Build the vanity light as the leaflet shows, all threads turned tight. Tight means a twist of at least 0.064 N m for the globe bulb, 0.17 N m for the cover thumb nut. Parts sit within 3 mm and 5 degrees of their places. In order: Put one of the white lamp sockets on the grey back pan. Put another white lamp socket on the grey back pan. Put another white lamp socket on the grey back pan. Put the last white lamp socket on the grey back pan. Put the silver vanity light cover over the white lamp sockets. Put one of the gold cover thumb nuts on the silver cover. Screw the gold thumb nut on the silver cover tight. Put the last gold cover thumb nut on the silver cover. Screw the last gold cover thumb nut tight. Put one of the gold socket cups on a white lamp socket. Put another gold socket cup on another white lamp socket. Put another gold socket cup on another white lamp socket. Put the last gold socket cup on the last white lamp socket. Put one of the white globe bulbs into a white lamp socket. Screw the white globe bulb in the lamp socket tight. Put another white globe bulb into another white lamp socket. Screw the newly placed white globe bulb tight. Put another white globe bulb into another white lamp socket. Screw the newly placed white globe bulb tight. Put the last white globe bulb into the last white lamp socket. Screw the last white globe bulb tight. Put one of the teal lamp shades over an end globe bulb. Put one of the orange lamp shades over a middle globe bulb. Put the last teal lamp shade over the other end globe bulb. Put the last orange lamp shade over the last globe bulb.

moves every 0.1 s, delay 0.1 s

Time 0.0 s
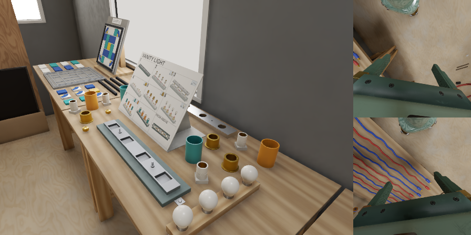C528 R572572229500600499400500496110e638512201 L472571224500600499400500496110e414529183

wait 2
B501501500
B502502499
R500500500 L500500500 B503503499
B504503499
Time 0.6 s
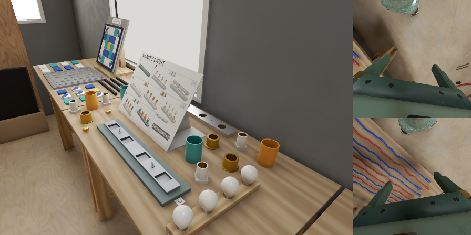C528 R571572230500600499400500496110e638512201 L472571225500600499400500497110e414529184

B505504498
B506505498
B507506498
B508507497
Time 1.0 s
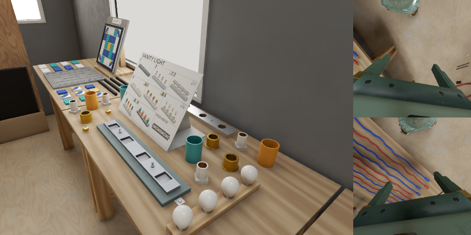C528 R570572232500600499400500497110e637512203 L470571227500600499400500497110e413529186

B509508497
B510508497
B510509496
B511510496
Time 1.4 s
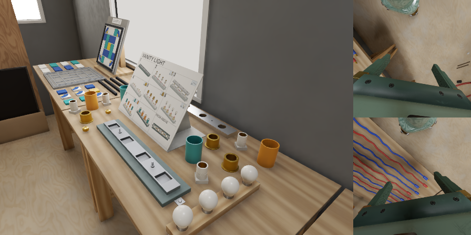C528 R568572235500600499400500498110e634512206 L468571232500600499400500498110e410529191

B512511496
B513512496
B514512495
B515513495
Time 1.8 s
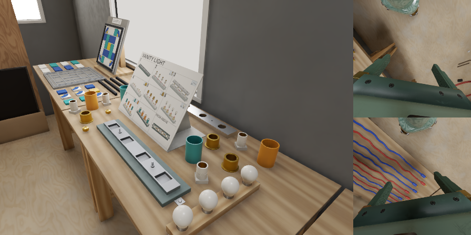C528 R564572240500600499400500499110e630512210 L464571238500600499400500499110e406529198

B516514494
B517514494
B518515494
B518516494
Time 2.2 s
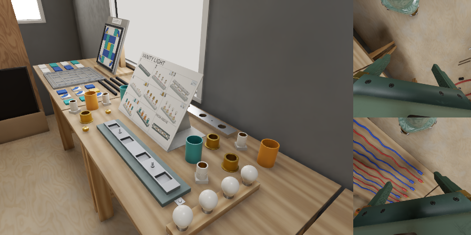C528 R560572247500600499400500501110e626512215 L460571246500600499400500501110e401529207

B519516494
B520517494
B520518493
B521518492
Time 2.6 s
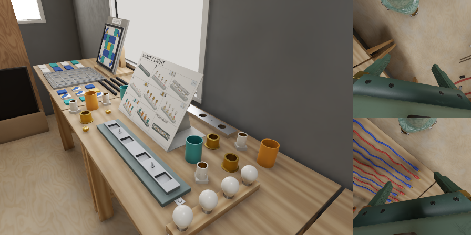C528 R555572254500600499400500503110e620512221 L455571256500600499400500503110e395529218

B522518492
B522519493
B523520493
R499499499 B524521492
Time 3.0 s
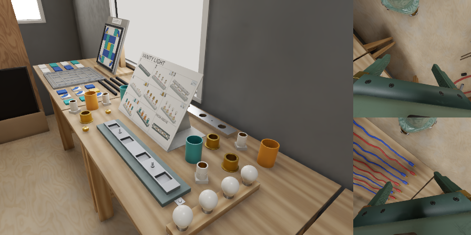C528 R549572263500600499400500505110e614512228 L450571267500600499400500505110e389529230

B524521492
B524521492
B525521491
B525521491
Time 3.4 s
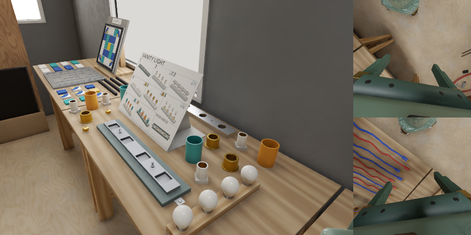C528 R543572273500600499400500507110e607512237 L444571280500600499400500508110e383529244

B526522491
B526523491
B526523491
B527523491
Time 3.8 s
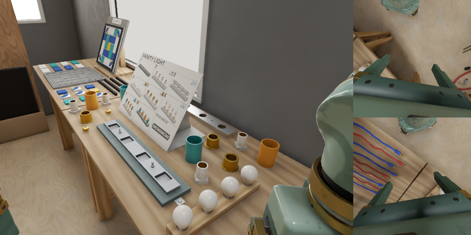C528 R537572284500600499401500510110e600512246 L438571293500600499401500511110e376529259

B527523491
B527524491
B527524491
B528523491
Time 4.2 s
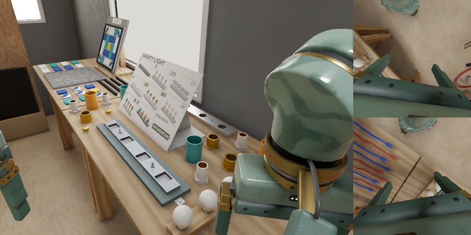C528 R531572296500600499401500513110e593512255 L432571308500600499401500513110e369529275

B528523491
B528524490
B528524490
B528524491
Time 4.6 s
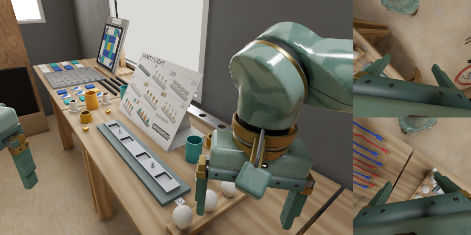C528 R526572308500600499401500516110e586512266 L427571323500600499401500516110e363529292

L500499499 B528525491
B528524490
B528524490
B527524491
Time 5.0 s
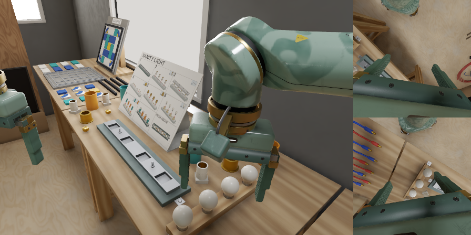C528 R520572320500600499402500519110e580512276 L422571338500600499402500519110e357529309

B527524491
B528523491
B528523491
B527523491
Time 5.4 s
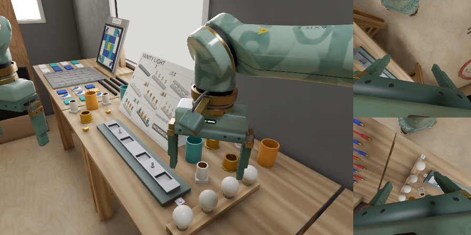C528 R515571332500600499402500521110e573512287 L418571352500600499402500522110e352529325

B526523491
B526523491
B526522491
B526522491
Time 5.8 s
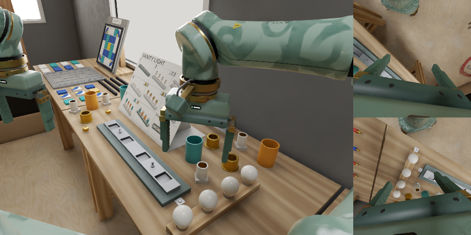C528 R511571344500600499403500524110e568512297 L414571367500600499403500525110e347529342

B526522491
B525522492
B524521492
B523520492
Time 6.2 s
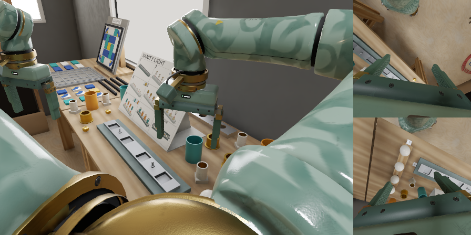C528 R507572356500600499404500527110e562512307 L410571381500600499404500527110e343529358

B523520492
B523520492
B522519492
B522518493
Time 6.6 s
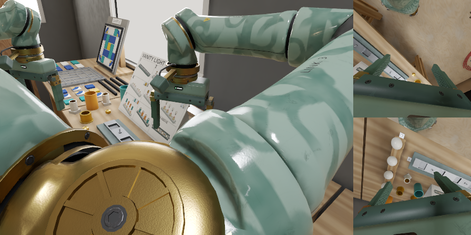C528 R504572366500600499404500529110e558512316 L408571394500600499404500529110e340529372

B521518493
B520517493
B519517493
B519516494
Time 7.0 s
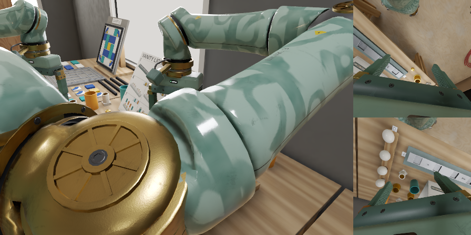C528 R501572375500600499405500531110e554512325 L406571405500600499405500532110e338529386

B518516494
B517515494
B516514495
B516513495
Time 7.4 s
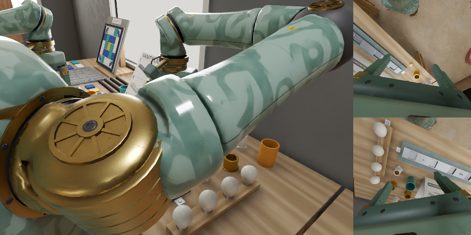C528 R499572383500600499406500533110e551512332 L404571415500600499406500533110e336529397

B515513495
B514512495
B513511496
B512511496
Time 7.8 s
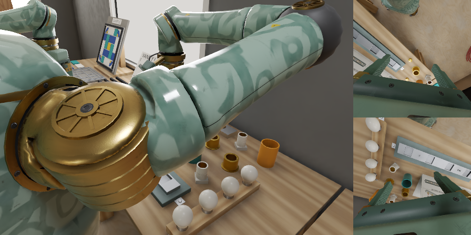C528 R497572390500600499406500534110e548512338 L403571424500600499406500535110e334529406

B511510496
B510509496
B509508497
B508507497
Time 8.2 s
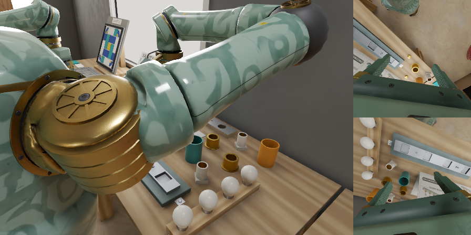C528 R496572395500600499406500535110e546512343 L402571430500600499407500536110e333529414

B508506497
B507506498
B506505498
B504504499
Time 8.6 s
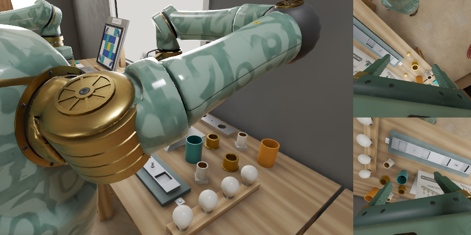C528 R495572399500600499407500536110e545512346 L402571434500600499407500536110e332529419

B503503499
B503502499
hold
B501501500
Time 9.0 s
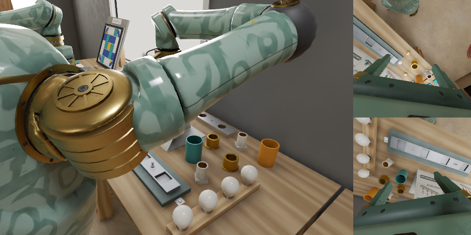C528 R495571400500600499407500536110e545512348 L401571435500600499407500537110e332529421

hold
hold
hold
hold
R510504503500503500460
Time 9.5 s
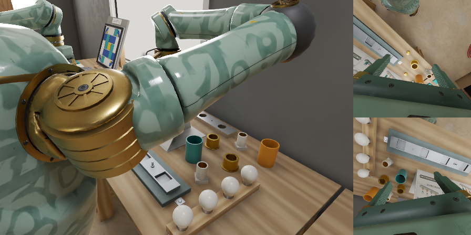C528 R495572400500600499407500536110e544512348 L401571436500600499407500537110e332529421

R521508507500507500460
R536514511500512500467
R547519515500516500500
R555523518501519500500
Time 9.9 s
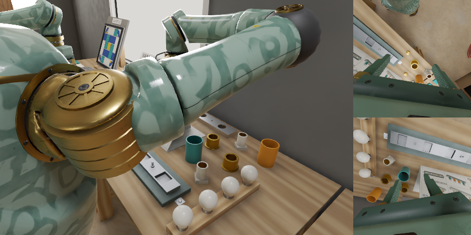C528 R503575404500600499411500546060e547514346 L401571436500600499407500537110e332529421

R558523520501519499500
R559524520500520499500
R559524520501520499500
R559524519501520499500
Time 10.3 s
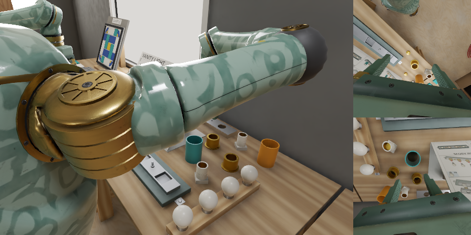C528 R528585413499600499428500569060e549521344 L401571436500600499407500537110e332529421

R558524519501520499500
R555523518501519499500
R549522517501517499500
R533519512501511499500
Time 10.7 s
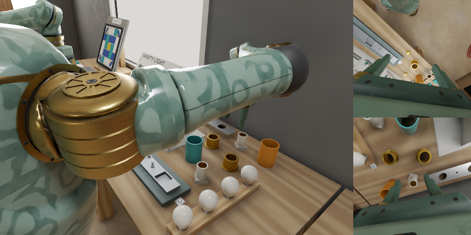C528 R553596421499600499451500587060e546529350 L401571436500600499407500537110e332529421

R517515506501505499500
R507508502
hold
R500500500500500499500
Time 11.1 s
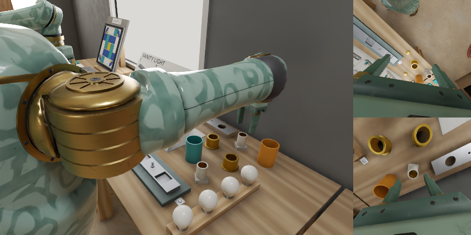C528 R562603425499600500461500592060e542534356 L401571436500600499407500537110e332529421

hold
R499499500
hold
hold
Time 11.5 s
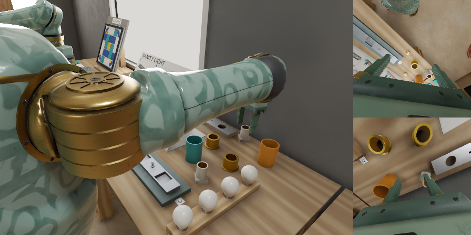C528 R562603425500600500461500592060e542534356 L401571436500600499407500537110e332529421

R504499509503505494500
R509499520505510486500
R513500528506515478500
R514501531507517473500
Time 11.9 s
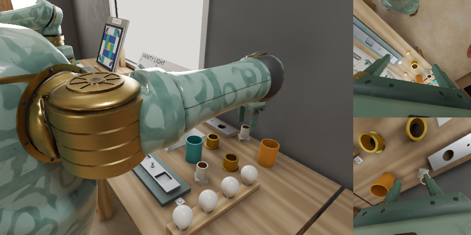C528 R564603429510599503468500595060e541534358 L401571436500600499407500537110e332529421

R511504525505512479500
R506506515502506490500
R503505506
hold
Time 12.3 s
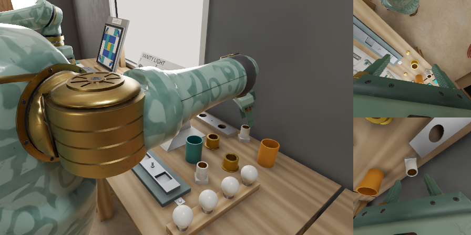C528 R568605439537593505486500599060e531538368 L401571436500600499407500537110e332529421

R500499500501500499500
hold
hold
hold
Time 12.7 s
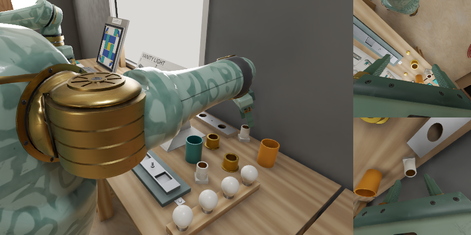C528 R569606440539592506486500599060e530538368 L401571436500600499407500537110e332529421

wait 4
R501507499
R501516499
R500524500
R500526500
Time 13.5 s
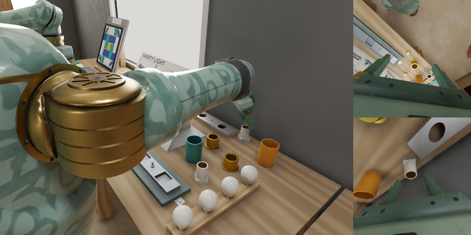C528 R569609440539592506486500599060e529540369 L401571436500600499407500537110e332529421

R500523500
R500517499500500500460
R499508499500500500460
R500502500500500500460
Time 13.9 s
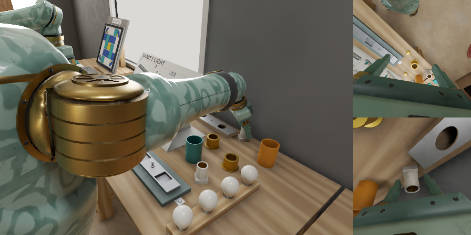C528 R569619440538592505486500599060e524548371 L401571436500600499407500537110e332529421

R500499500500500500467
R500498499
R500490499
R500478499
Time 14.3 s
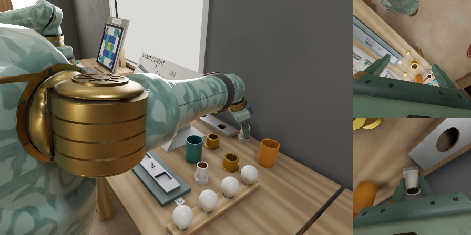C528 R569620440538592505486500599033e524548371 L401571436500600499407500537110e332529421

R498462497
R496450493
R492447483500503500500
R487452472500506501500
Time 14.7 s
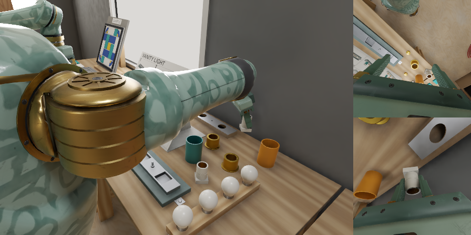C528 R568605439539592506486500599033e533536366 L401571436500600499407500537110e332529421

R480466460499509501500
R472482451499511501500
R462493453499512501500
R453498460499512501500
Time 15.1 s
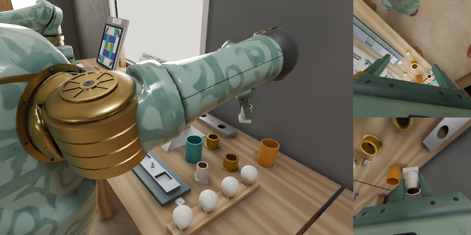C528 R560590423539592502498499600033e545521351 L401571436500600499407500537110e332529421

R446500469499514501500
R442501475499518501500
R440500481499519501500
R438500486500518500500
